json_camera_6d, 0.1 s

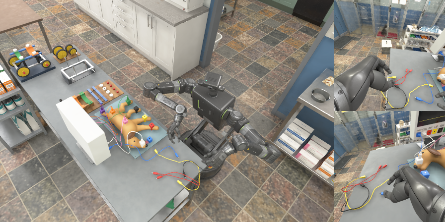R 64 209 1571, 28 95 13, -91 31 -26, 10, tips 15 29 125, 15 64 125, 6 44 74, -10 40 66, -22 40 59. L 220 280 1342, -63 23 74, 45 -67 59, 10, tips 15 -29 125, 15 -64 126, 6 -44 74, -10 -40 66, -22 -39 60. Base. Camera 1446, 5 -65 -76
{"right": {"position": [0.064, 0.209, 1.571], "rotation": [0.288, 0.043, -0.957, -0.915, 0.309, -0.261], "gripper": 0.010, "thumb": [0.015, 0.029, 0.125], "index": [0.015, 0.064, 0.125], "middle": [0.006, 0.044, 0.074], "ring": [-0.010, 0.040, 0.066], "little": [-0.022, 0.040, 0.059]}, "left": {"position": [0.220, 0.280, 1.342], "rotation": [-0.631, -0.709, -0.314, 0.452, -0.666, 0.594], "gripper": 0.010, "thumb": [0.015, -0.029, 0.125], "index": [0.015, -0.064, 0.126], "middle": [0.006, -0.044, 0.074], "ring": [-0.010, -0.040, 0.066], "little": [-0.022, -0.039, 0.060]}, "base": [0.000, 0.000, 0.000]}

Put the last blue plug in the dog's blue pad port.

{"right": {"position": [0.063, 0.243, 1.605], "rotation": [0.363, 0.032, -0.931, -0.881, 0.337, -0.332], "gripper": 0.010, "thumb": [0.015, 0.029, 0.125], "index": [0.015, 0.064, 0.125], "middle": [0.006, 0.044, 0.075], "ring": [-0.010, 0.040, 0.065], "little": [-0.021, 0.039, 0.059]}, "left": {"position": [0.220, 0.279, 1.342], "rotation": [-0.631, -0.709, -0.313, 0.452, -0.665, 0.594], "gripper": 0.009, "thumb": [0.014, -0.029, 0.124], "index": [0.016, -0.065, 0.125], "middle": [0.006, -0.044, 0.074], "ring": [-0.010, -0.040, 0.066], "little": [-0.022, -0.039, 0.060]}, "base": [0.000, 0.000, 0.000]}
